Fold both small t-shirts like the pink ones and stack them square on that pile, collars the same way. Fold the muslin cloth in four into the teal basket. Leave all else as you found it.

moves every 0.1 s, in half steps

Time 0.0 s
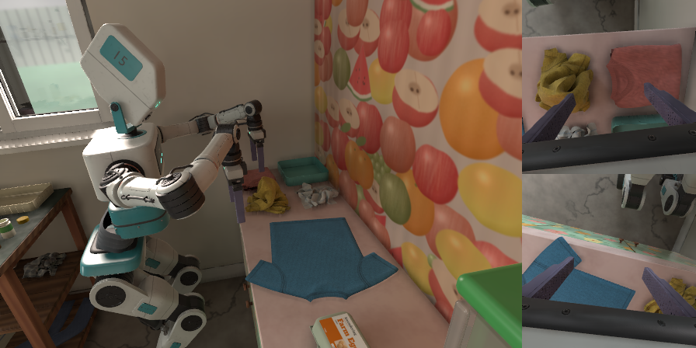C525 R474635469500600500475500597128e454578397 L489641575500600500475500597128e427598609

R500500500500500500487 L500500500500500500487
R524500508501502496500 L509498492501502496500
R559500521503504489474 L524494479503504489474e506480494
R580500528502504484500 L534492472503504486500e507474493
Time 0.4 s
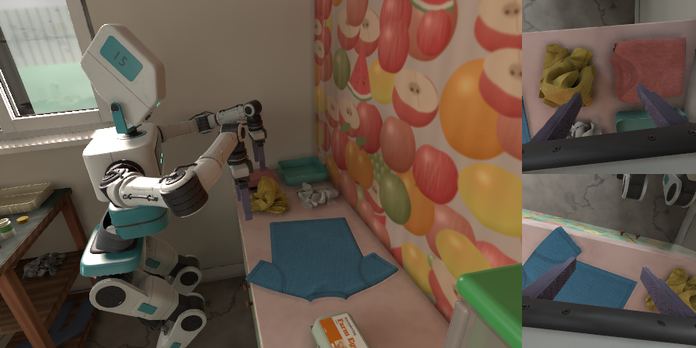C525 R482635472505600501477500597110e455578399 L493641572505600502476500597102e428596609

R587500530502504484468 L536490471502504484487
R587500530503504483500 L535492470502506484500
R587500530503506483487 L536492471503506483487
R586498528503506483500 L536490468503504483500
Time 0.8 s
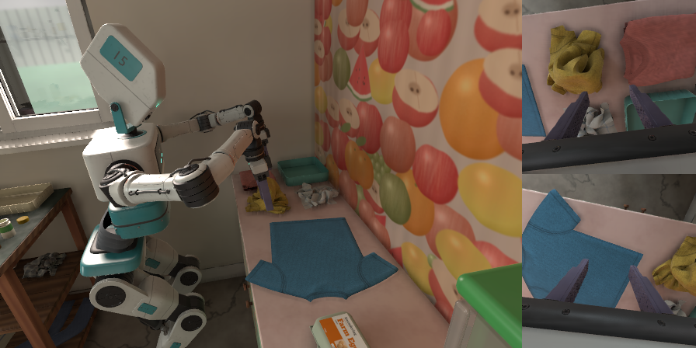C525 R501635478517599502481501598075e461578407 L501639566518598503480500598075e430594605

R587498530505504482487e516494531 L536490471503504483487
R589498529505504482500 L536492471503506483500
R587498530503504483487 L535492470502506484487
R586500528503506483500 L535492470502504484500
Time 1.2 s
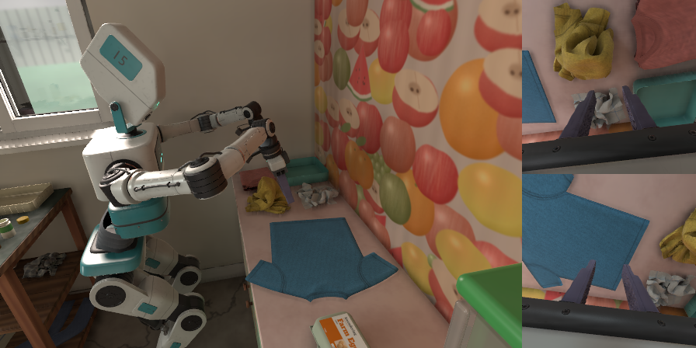C525 R521635485528596504484501599049e465577415 L509637559529596504484500599049e432594601

R587498530505506482487 L536490471503504483486
R587496530503504480500 L536488471503506483500
R586498528502504482500 L535490470503506483500
R563500522503504486500 L526492478502504487500
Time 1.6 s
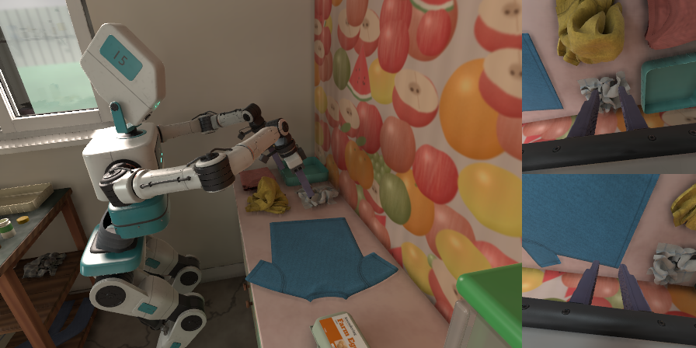C525 R539635491540592504488500599036e469579426 L516635552541591505488500599035e435593597

R528500509 L512496489
hold
R500498500
hold
B500500498
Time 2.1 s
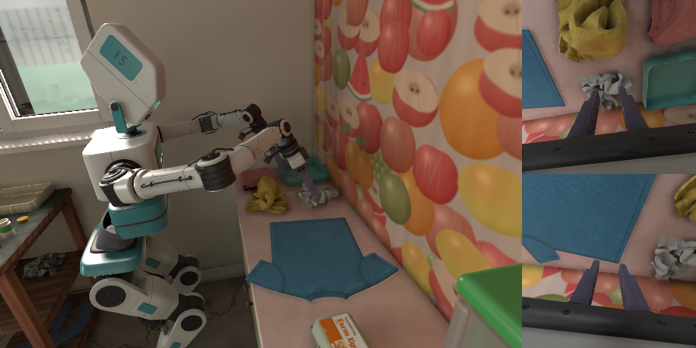C525 R541634492542591505488500599036e469579427 L517634552542591505488500599035e435593597

B500500491
B500500482
B500500473
R500500497 L500500497 B500500465
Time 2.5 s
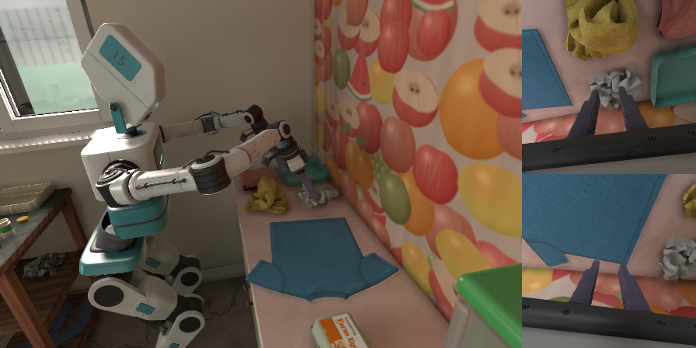C525 R540634483542591503493500600036e465579422 L519634544542591503493500600035e440594593

B500500457
R499500499 B500500450
R499500499 L501500499 B500500443
B500500437
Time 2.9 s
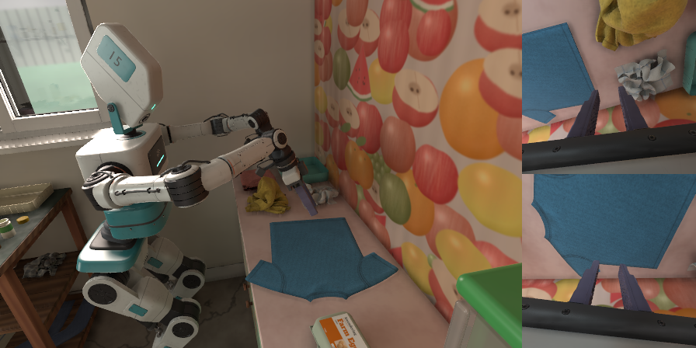C525 R535634457542590496509500600036e452579408 L524634520542591496509500600035e453594581

B500500432
B500500428
R499500499 L499500499 B500500424
B500500422
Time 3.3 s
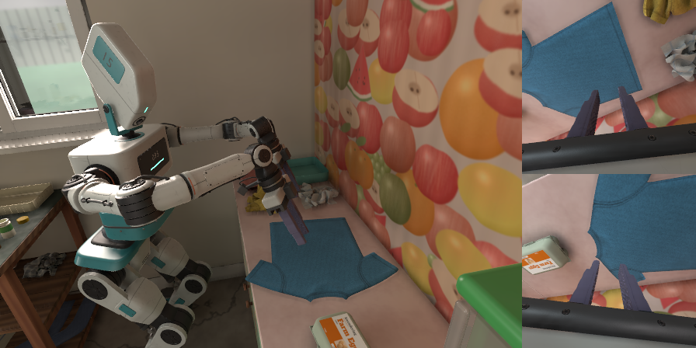C525 R521634421541590487530500595036e429579391 L525634485540591487530500595035e469593560

B500500421
B500500421
B500500421
B500500422
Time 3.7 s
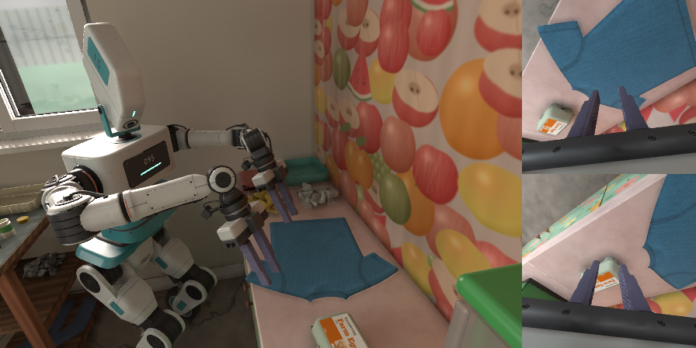C525 R497634386536590478553500585036e400579380 L516634447536591478553500585035e480594534

B500500425
B500500429
B500500434
B500500439
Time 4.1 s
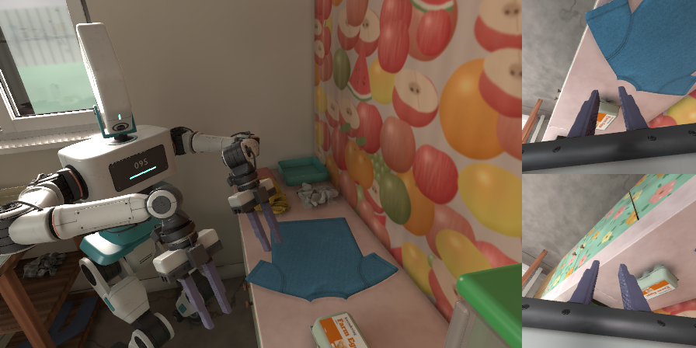C525 R468634360531590470570500571036e373579375 L500634416530591470570500571035e484594508

R501500501 B500500445
L501500501 B500500452
B500500459
L501500501 B500500467
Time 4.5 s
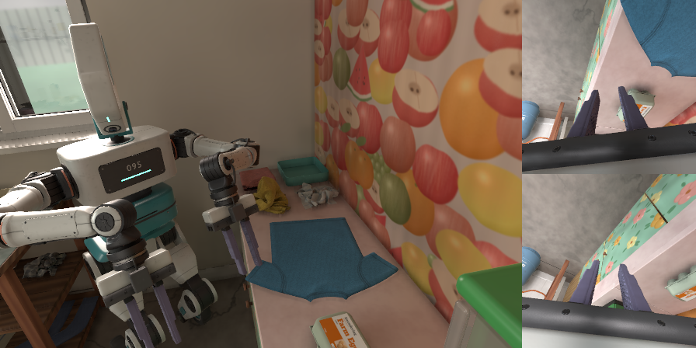C525 R446634346526590466580500560036e354579376 L486634397525591466580500560035e484594490

R501500501 B500500475
R503500500 L501500501 B500500484
R504500501 L503500503 B500500493
B507500499
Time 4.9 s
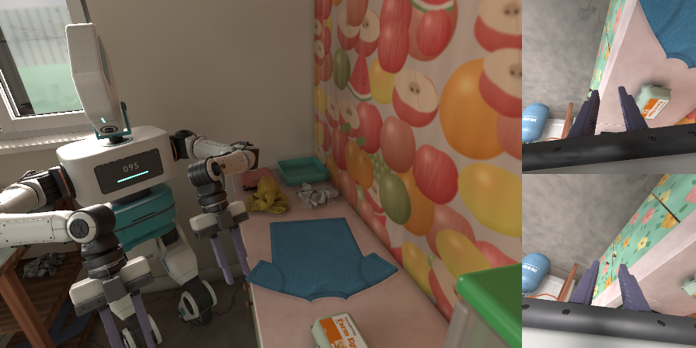C525 R438634342524591465583500555036e348579377 L480634391523591465584500555035e484594484

B522500501
B537500501
B544500501
B541500501
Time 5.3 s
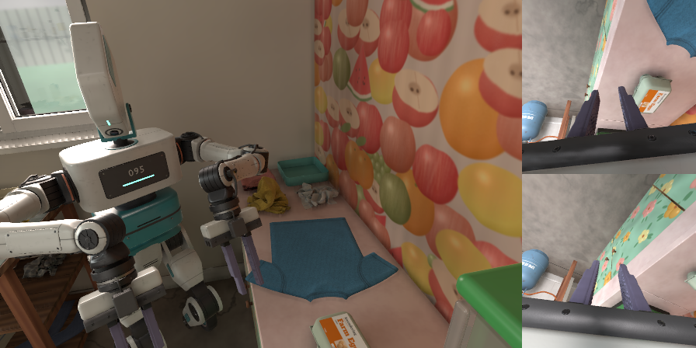C525 R447634332524591465583500555036e357579367 L490635381524591465583500555035e493594475

B529500500
B513500500
hold
B499500500
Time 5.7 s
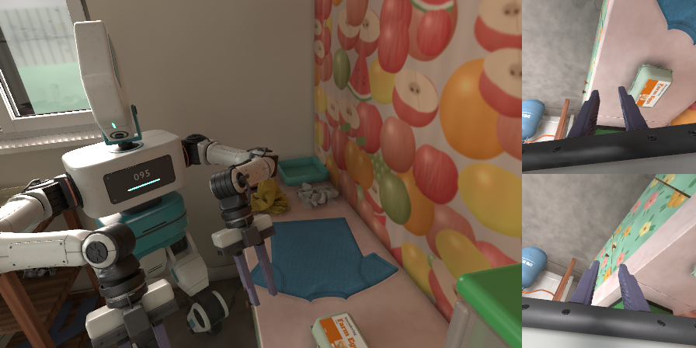C525 R453634326524591465583500555036e363579361 L495634375523591465583500555035e498594468

B501500500
R500502497 B503500500
B505500500
B506500500
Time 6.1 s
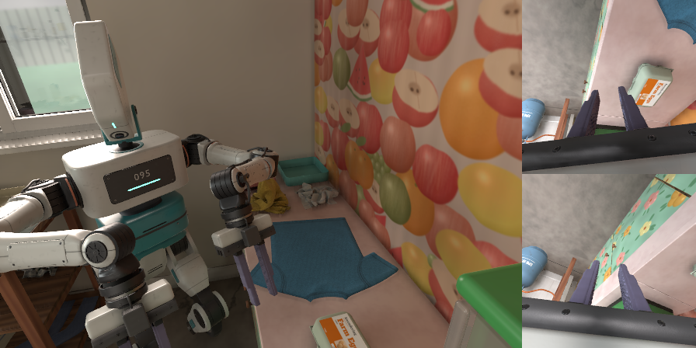C525 R453634326524590465583500555036e363579360 L496634374524591465583500555035e499594468

B507500500
B507500500
B508500500
B508500500
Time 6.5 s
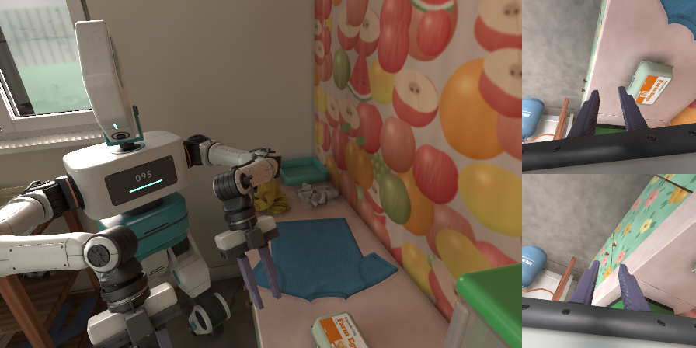C525 R455634323524591465583500555036e365579358 L498634372524591465583500555035e501594465

B509500500
B510500500
B510500500
B510500500
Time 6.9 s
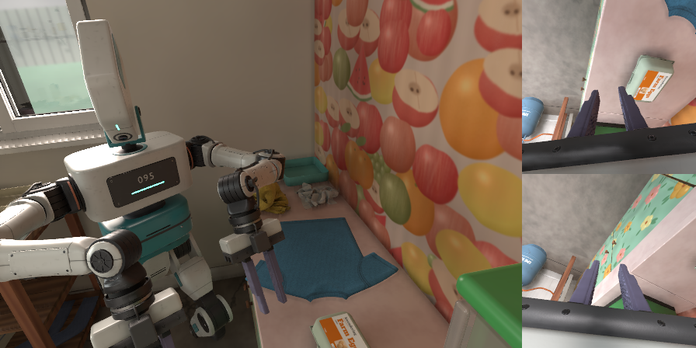C525 R458634320524591465583500555036e368579355 L501634368523591465583500555035e504594462

B510500500
B510500501
B510500501
B511500500
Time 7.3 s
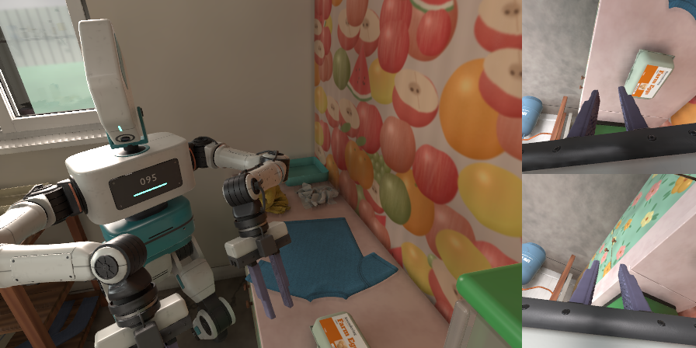C525 R462634317524591465583500555036e371579351 L504634365524591465583500556035e507594459

B511500500
B510500500
B509500500
B509500500
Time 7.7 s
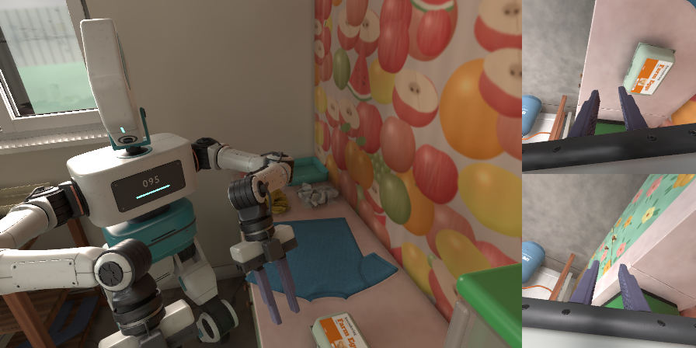C525 R464634313524591465583500555036e374579348 L507634362524591465583500555035e510594456

B508500500
B507500500
B507500500
B506500500
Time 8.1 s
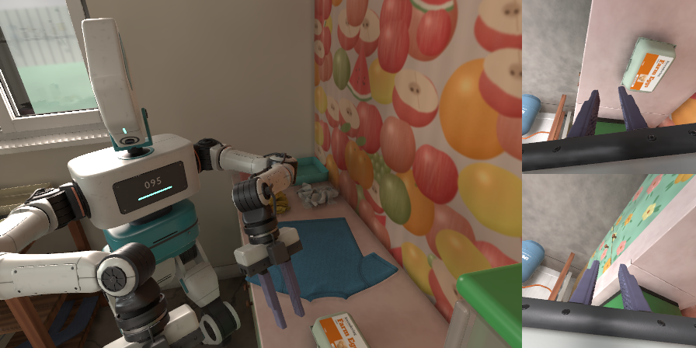C525 R467634311524591465583500555036e377579345 L509634359524591465583500555035e512594453

B505500500
B505500500
hold
B502500500
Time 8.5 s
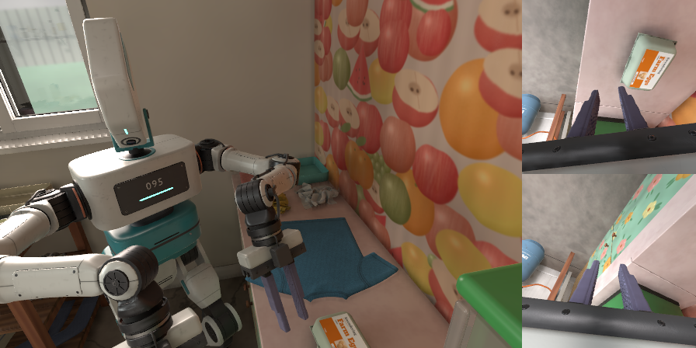C525 R468634309524591465583500555036e378579344 L511634358523591465583500555035e514594452

hold
hold
B501500500
B502500500
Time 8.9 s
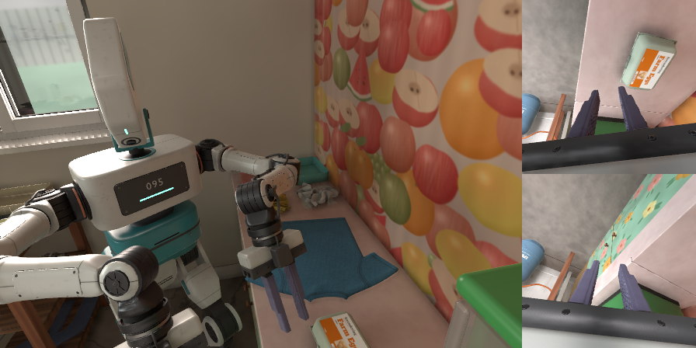C525 R468634309524590465583500555036e378579343 L511634357524591465583500555035e514594451

B503500500
B504500500
B504500500
B504500500
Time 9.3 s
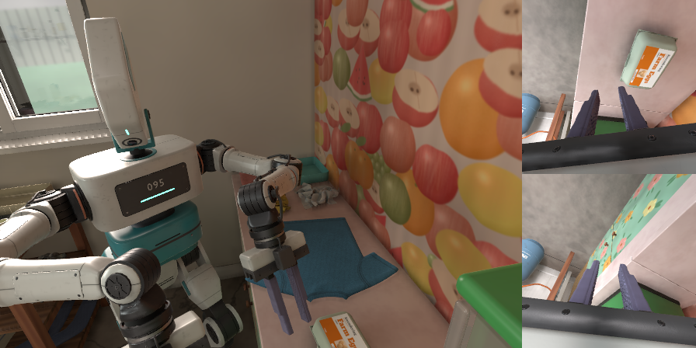C525 R470634308524591465583500555036e379579342 L512634356524591465583500555035e515594450

B505500501
B505500501
B505500500
B504500500
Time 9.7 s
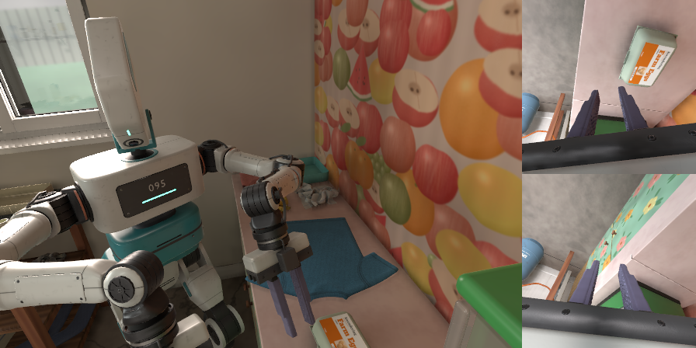C525 R471634306524591465583500556036e381579341 L514634355524591465583500556035e516594449

B503500500
B503500500
hold
hold
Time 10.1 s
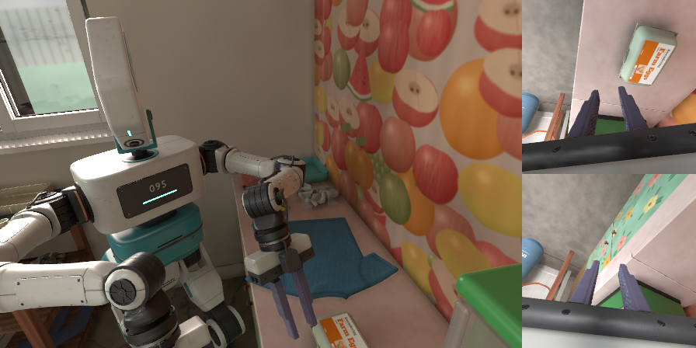C525 R472634305524591465583500556036e382579340 L515634354524591465583500556035e517594448

B500500502
B500500509
B500500519
R501500501 B500500530
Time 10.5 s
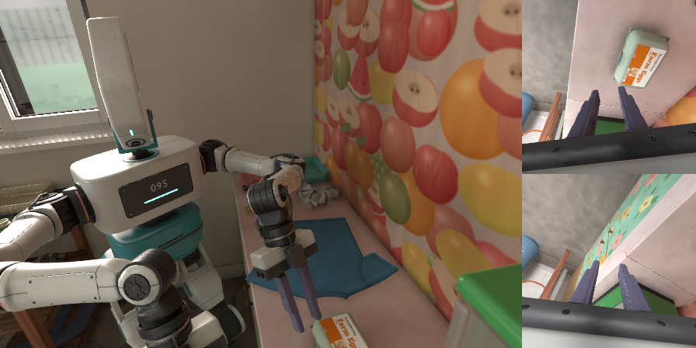C525 R478634308525591466581500559036e385579339 L519634359525591466581500559035e518594451

L501500501 B500500539
R501500501 B500500546
R501500501 L501500501 B500500553
R501500501 B500500561
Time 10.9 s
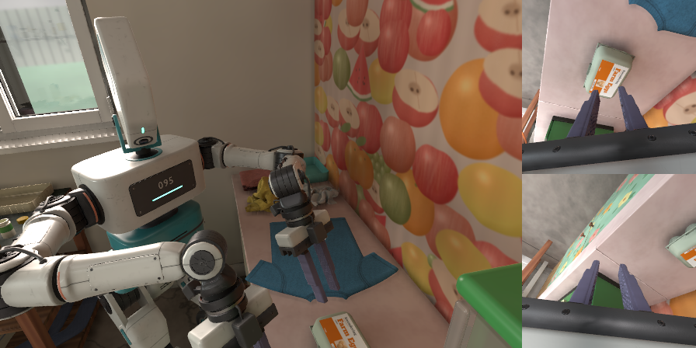C525 R501634322530591470571500570036e403579338 L533634378530591470571500570035e518594468

L501500501 B500500567
R501500501 L501500501 B500500571
B500500574
B500500577
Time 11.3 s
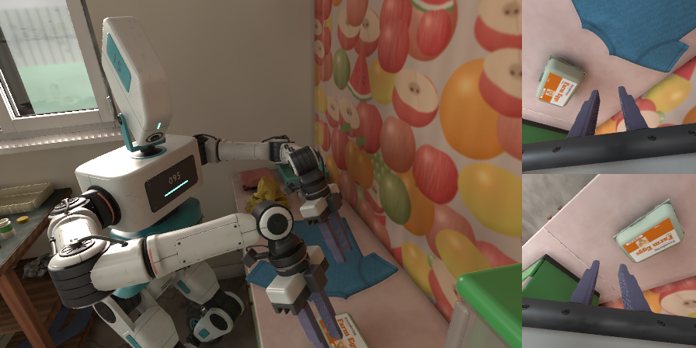C525 R530634348536591478553500585036e430579342 L549634410536591477553500585035e515594493

B500500579
B500500579
B500500578
B500500575
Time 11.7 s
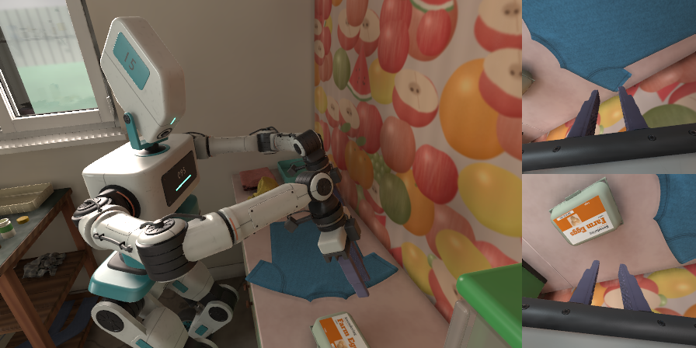C525 R554634383540591487531500595036e459579352 L558634447540591487531500595035e504594520

B500500572
B500500568
B500500562
B500500555
